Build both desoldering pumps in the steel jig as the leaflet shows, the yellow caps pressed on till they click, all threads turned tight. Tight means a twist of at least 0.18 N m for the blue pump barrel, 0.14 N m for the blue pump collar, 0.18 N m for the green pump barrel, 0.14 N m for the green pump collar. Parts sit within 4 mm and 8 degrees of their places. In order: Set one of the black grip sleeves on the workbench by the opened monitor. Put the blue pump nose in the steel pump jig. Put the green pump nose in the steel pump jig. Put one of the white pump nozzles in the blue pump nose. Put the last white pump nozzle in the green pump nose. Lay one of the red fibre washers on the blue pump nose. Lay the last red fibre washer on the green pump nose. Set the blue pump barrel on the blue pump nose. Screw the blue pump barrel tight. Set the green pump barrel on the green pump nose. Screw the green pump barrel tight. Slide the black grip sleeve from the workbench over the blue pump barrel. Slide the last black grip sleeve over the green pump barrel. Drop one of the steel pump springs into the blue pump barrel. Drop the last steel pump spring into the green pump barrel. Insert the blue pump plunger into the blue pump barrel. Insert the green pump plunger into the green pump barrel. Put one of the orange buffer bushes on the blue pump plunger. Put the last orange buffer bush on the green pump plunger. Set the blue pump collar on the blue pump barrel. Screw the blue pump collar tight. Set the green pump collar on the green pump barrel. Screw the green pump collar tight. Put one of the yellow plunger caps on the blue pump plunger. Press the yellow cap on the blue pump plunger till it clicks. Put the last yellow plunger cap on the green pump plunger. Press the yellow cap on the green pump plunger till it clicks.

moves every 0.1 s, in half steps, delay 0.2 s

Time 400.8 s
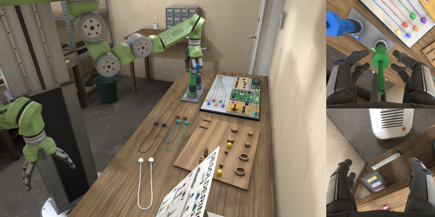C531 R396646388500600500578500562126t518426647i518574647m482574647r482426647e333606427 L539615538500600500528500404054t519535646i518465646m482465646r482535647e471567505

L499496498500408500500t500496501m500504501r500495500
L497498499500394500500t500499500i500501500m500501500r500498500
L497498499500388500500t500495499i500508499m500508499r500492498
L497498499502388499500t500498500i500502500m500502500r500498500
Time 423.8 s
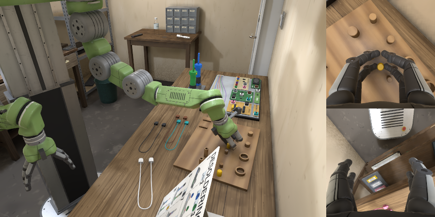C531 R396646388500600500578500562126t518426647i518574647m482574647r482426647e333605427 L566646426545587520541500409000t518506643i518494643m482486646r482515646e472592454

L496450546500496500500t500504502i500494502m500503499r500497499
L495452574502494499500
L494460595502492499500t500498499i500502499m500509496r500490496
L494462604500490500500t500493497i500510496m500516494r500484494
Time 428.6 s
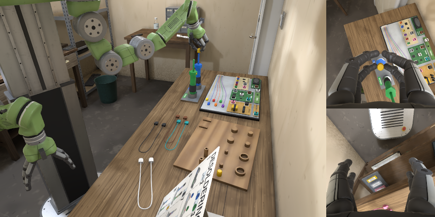C531 R396646388500600500578500562126t518426647i518574647m482574647r482426647e333605427 L552590569533587538575500434000t518507644i518492644m482486646r482515646e473572511

Lt500501500i500499500m500508497r500492497
Lt500505502i500494502m500503499r500497499
hold
Lt500500501i500501500m500508497r500492497
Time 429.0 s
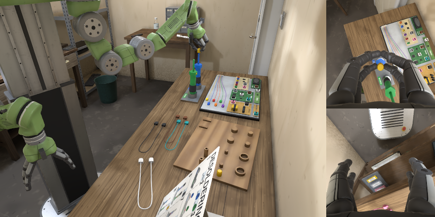C531 R396646388500600500578500562126t518426647i518574647m482574647r482426647e333605427 L552590569533587538575500434000t518508644i518492643m482485646r482515646e473572510

Lt500494497i500509496m500514494r500486494
L497500499t500492497i500511496m500516494r500484494
L497504499t500495497i500507497
L497506499t500501501i500499501m500508498r500492498
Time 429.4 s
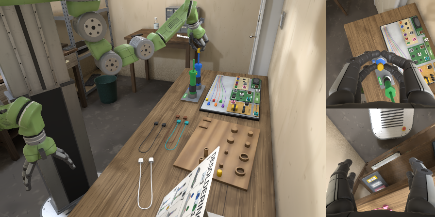C531 R396646388500600500578500562126t518426647i518574647m482574647r482426647e333605427 L552590569533587538575500434000t518507644i518494643m482486646r482515645e473572510

L497506499t500504501i500494502m500503499r500497499
L497506499
L497506499t500499500i500500499m500508497r500492497
Lt500494497i500508496m500515494r500486494
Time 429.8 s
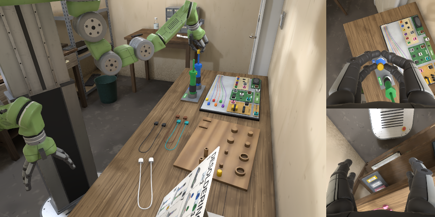C531 R396646388500600500578500562126t518426647i518574647m482574647r482426647e333605427 L552592569533587538575500434004t518510645i518490644m482485646r482515646e472573510

Lt500493497i500510496m500516493r500484494
hold
Lt500501501i500499501m500508497r500492497
Lt500504502i500494503m500503499r500497499
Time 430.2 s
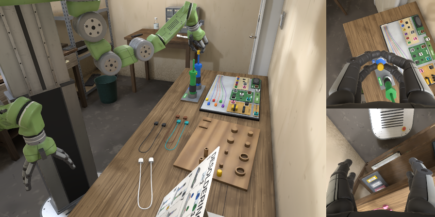C531 R396646388500600500578500562126t518426647i518574647m482574647r482426647e333605427 L552592569533587538575500434000t518507643i518494642m482486646r482515646e472573510

Lt500504501
Lt500509502i500490503m500498500r500502500
Lt500516502i500484502m500489501r500510501
Lt500519501i500481501m500484500r500515500
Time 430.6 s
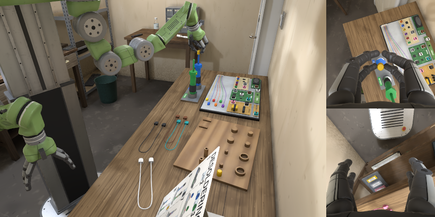C531 R396646388500600500578500562126t518426647i518574647m482574647r482426647e333605427 L552592569533587538575500434008t518512645i518488645m482485646r482516646e472573510

Lm500486500r500513500
Lt500507500m500492500r500508500
hold
hold
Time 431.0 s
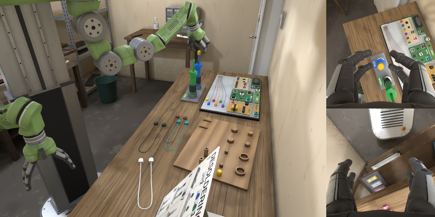C531 R396646388500600500578500562126t518426647i518574647m482574647r482426647e333605427 L552592569533587538575500434045t518531647i518469646m482469647r482531646e472573510

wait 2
L497512499489500509500
L496528497478500519500
L495544496467500527500
L496556493459500534500
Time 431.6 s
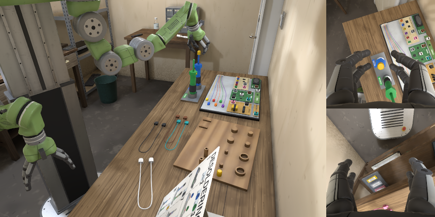C531 R396646388500600500578500562126t518426647i518574647m482574647r482426647e333605427 L552595568529590533575500434046t518531647i518469646m482469647r482531647e475570512

L494560494459500534500
L494560494466500530500e549460546
Re500500500 L495552496480500518500e533502530
L496540497
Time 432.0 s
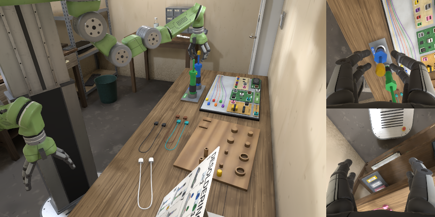C531 R396646389500600500578500562126t518426647i518574647m482574647r482426647e333606427 L550609566502600503575500434046t518531647i518469646m482469647r482531647e485559522

L496524497
L496506497499500498500
hold
hold
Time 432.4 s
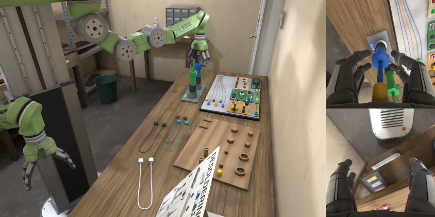C531 R396646388500600500578500562126t518426647i518574647m482574647r482426647e333605427 L550615566500600500575500434046t518531647i518469646m482469647r482531647e486562523

hold
hold
L497506499
L497514499
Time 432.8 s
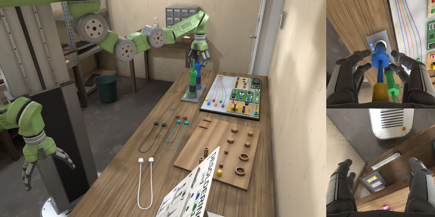C531 R396646389500600500578500562126t518426647i518574647m482574647r482426647e333605427 L550615566500600500575500434046t518531647i518469646m482469647r482531647e486562523

L497516499
L497516499
L497520499
L496526497
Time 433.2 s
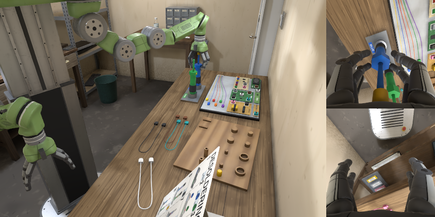C531 R396646388500600500578500562126t518426647i518574647m482574647r482426647e333605427 L550617566501600500575500434046t518531647i518469646m482469647r482531647e486563523

L496532497
L496538497499500503500
hold
hold
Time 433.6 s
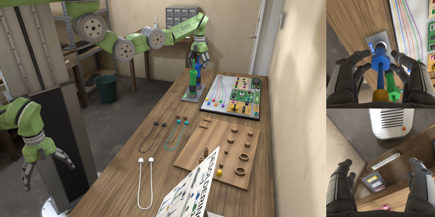C531 R396646388500600500578500562126t518426647i518574647m482574647r482426647e333605427 L550618566502600501575499434046t518531647i518469646m482469647r482531647e486564523

hold
L499514498t500497500i500502500m500503500r500497500
L497488499t500495500i500505500m500505500r500495500
L500448500t500495500m500505500
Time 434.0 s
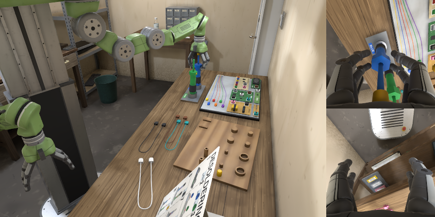C531 R396646388500600500578500562126t518426647i518574647m482574647r482426647e333605427 L550617566501600501575500434045t518530647i518469646m482470647r482531647e486564523

L499408498t500495500i500505500m500505500r500495500
L495386496t500496500i500505500m500505500r500495500e506436503
L492388490t500496499i500505499m500506499r500494499e508438502
L495404475500504500500t500486496i500519494m500520494r500481494e505454493
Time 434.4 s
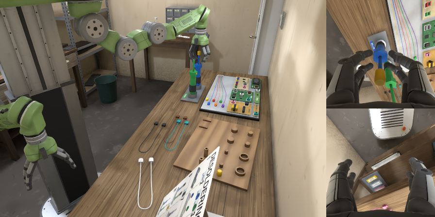C531 R397646389500600500578500562126t518426647i518574647m482574647r482426647e333605427 L550602566500600500575500434032t518524647i518475646m482476647r482525647e487554524

L499428457502506499500t500497499i500503499m500504499r500497499e499470478
L500458429503508498500t500503501i500497501m500496501r500504501e488492458
L498478405503512496500i500491503m500490503r500509503
L497496392503514496500i500495502
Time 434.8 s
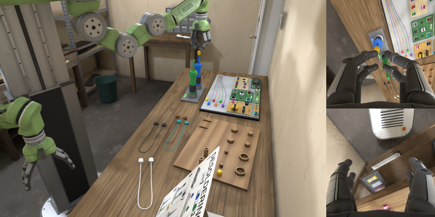C531 R396646389500600500578500562126t518426647i518574647m482574647r482426647e333605427 L550586557502600502573500431020t518518645i518483645m482484645r482517645e486548518

L495508388503514496500
L494522391501514497500
L496530395501514497500
L497534396503514496500
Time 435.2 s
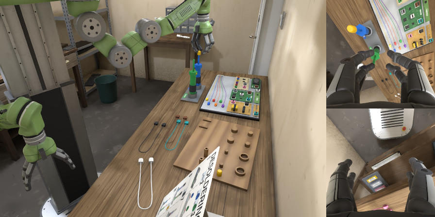C531 R396646388500600500578500562126t518426647i518574647m482574647r482426647e333605427 L550588531506600504564499423028t518522646i518478647m482478646r482522646e480554505

L497536396502514495500
L496536395500514496500
L496534395500514496500
L497534396502514495500
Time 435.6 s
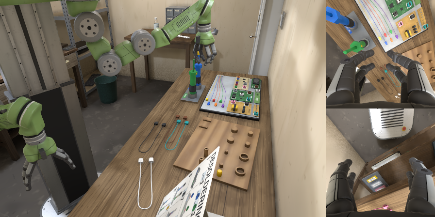C531 R396646388500600500578500562126t518426647i518574647m482574647r482426647e333605427 L550595512510599505557498418028t518522646i518478647m482478646r482522646e475564493

L495534397502514495500
L495534397500514496500
L495534397500514496500
L497534396502514495500
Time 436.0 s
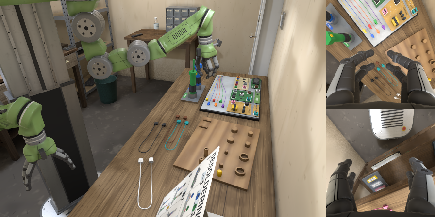C531 R396646388500600500578500562126t518426647i518574647m482574647r482426647e333605427 L550602489515599505548498412028t518522646i518478647m482478646r482522646e471573484

L497534396502514495500
L495532397502514495500
L495532397502514495500
L495532397501514493500
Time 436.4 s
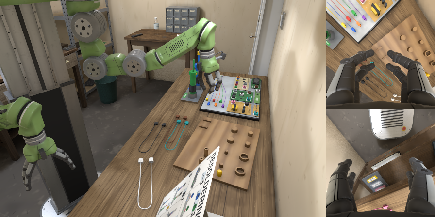C531 R396646388500600500578500562126t518426647i518574647m482574647r482426647e333605427 L549611464519598506537498407028t518522646i518478647m482478646r482522646e469580475

L497532396501514493500
L495534397502514495500
L496534399502514495500
L496532399501514493500
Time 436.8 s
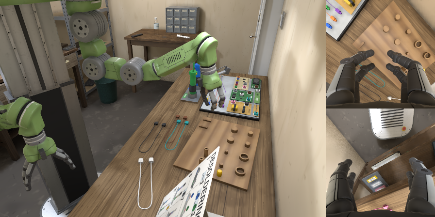C531 R396646388500600500578500562126t518426647i518574647m482574647r482426647e333605427 L549618444523597505528498404028t518522646i518478647m482478646r482522646e468585466

L496532399501514493500
L496532399501514493500
L498532398501514493500
L497534396501514493500
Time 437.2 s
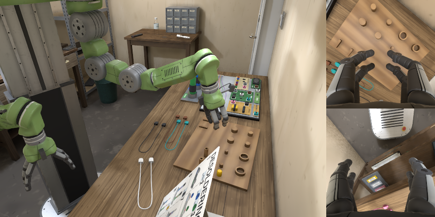C531 R396646388500600500578500562126t518426647i518574647m482574647r482426647e333605427 L549625422528596504518499402028t518522646i518478647m482478646r482522646e468588457

L498532398501514493500
L497532403500512496500
L498528410500512496500
L498522430500510496500
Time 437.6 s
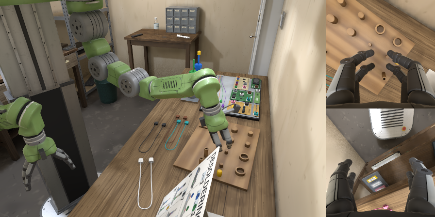C531 R396646388500600500578500562126t518426647i518574647m482574647r482426647e333605427 L549633400532595503509500400028t518522646i518478647m482478646r482522646e470587446

L499514453500508496500
L499506478
hold
hold
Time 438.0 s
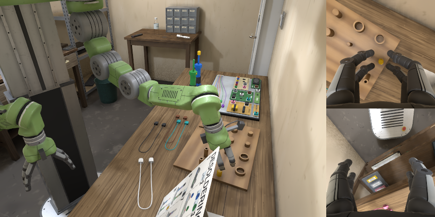C531 R396646388500600500578500562126t518426647i518574647m482574647r482426647e333605427 L549636388534594502503501400028t518522646i518478647m482478646r482522646e471585439

hold
hold
hold
L499498503
L500498504
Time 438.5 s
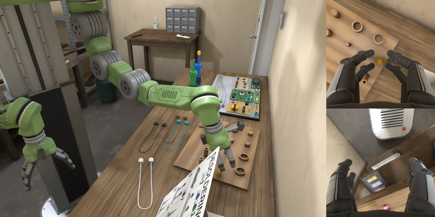C531 R396646388500600500578500562126t518426647i518574647m482574647r482426647e333605427 L549636388534594501503500400028t518522646i518478647m482478646r482522646e471586440

hold
hold
hold
L498516501
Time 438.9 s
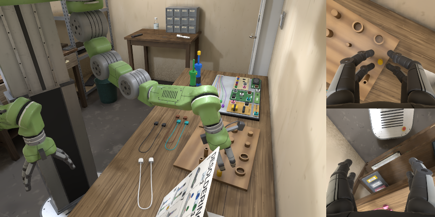C531 R396646388500600500578500562126t518426647i518574647m482574647r482426647e333605427 L549636388534594501503500400028t518522646i518478647m482478646r482522646e471586440

L499534503
L499544503
L499540503
L498532501
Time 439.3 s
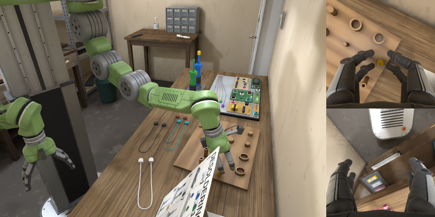C531 R396646388500600500578500562126t518426647i518574647m482574647r482426647e333605427 L549644389534594502503501400028t518522646i518478647m482478646r482522646e471588440

L498520501
L498508501
hold
hold
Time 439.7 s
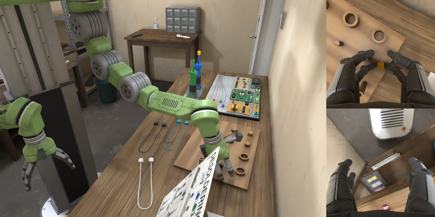C531 R396646388500600500578500562126t518426647i518574647m482574647r482426647e333605427 L549648389534594501503500400028t518522646i518478647m482478646r482522646e471589440

Lt500495500i500505500m500505500r500495500
Lt500490500i500510500m500510500r500490500
Lt500497499i500505499m500505499r500495499
Lt500499500i500501500m500501500r500499500
Lt500497500i500504500m500501500r500501500
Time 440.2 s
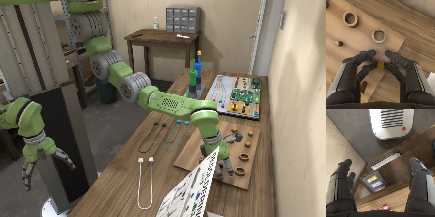C531 R396646388500600500578500562126t518426647i518574647m482574647r482426647e333605427 L549648389534594501503500400015t518516646i518484646m482484646r482516646e471589440

Lt500496500i500505499m500506499r500494499
Lt500492498i500512496m500512496r500488496
Lt500491496i500515493m500517493r500482493
Lr500484493
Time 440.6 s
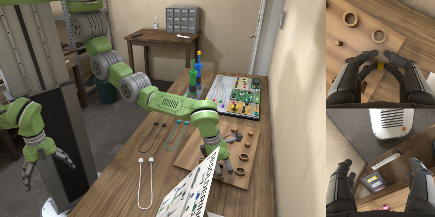C531 R396646388500600500578500562126t518426647i518574647m482574647r482426647e333605427 L549648389534594501503500400006t518512646i518489645m482485646r482515646e471589440

Li500506497
Lt500503501i500496502m500507498r500494498
Lt500505502i500494503m500504499r500497499
hold
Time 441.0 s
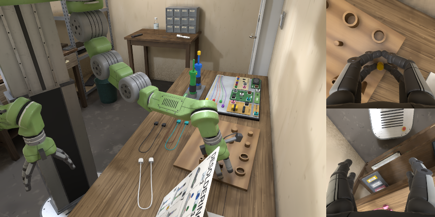C531 R396646388500600500578500562126t518426647i518574647m482574647r482426647e333605427 L549648389534594501503500400000t518508644i518495643m482485646r482514646e471589440

Lt500498499i500502499m500510496r500490496
Lt500493496i500510495m500516493r500484493
hold
Lt500496498r500484494
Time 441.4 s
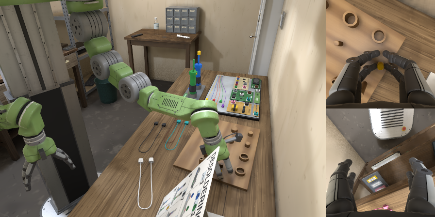C531 R396646388500600500578500562126t518426647i518574647m482574647r482426647e333605427 L549648389534594501503500400000t518509644i518494643m482486646r482515646e471589440

Lt500503502i500496502m500506498r500493498
Lt500505502i500494503m500503499r500496499
Lt500504502
Lt500498499i500502499m500510496r500490496
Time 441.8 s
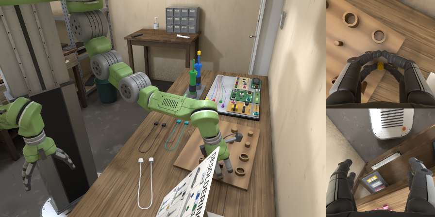C531 R396646388500600500578500562126t518426647i518574647m482574647r482426647e333605427 L549648389534594501503500400001t518510645i518493644m482485646r482515646e471589440

Lt500493497i500510495m500516493r500484493
Lt500493497m500516493
Lm500516494
Lt500503501i500496501m500507498r500494498
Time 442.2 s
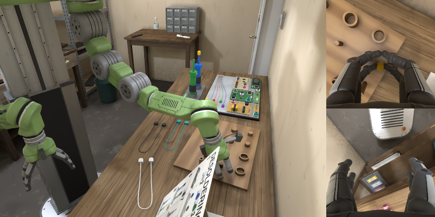C531 R396646388500600500578500562126t518426647i518574647m482574647r482426647e333605427 L549648389534594501503500400000t518508643i518496642m482486646r482514646e471589440

Lt500505502i500494503m500504499r500497499
Lt500504502m500504499
Lt500498500i500502500m500510497r500490497
Lt500492497i500510496m500516494r500484494
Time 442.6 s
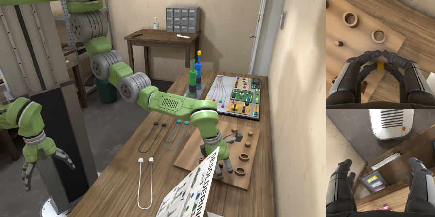C531 R396646388500600500578500562126t518426647i518574647m482574647r482426647e333605427 L549648389534594501503500400005t518512645i518491645m482485646r482515646e471589440

Li500510495r500484494
hold
Lt500503501i500497501m500506498r500493498
Lt500505502i500494502m500503499r500496499
hold
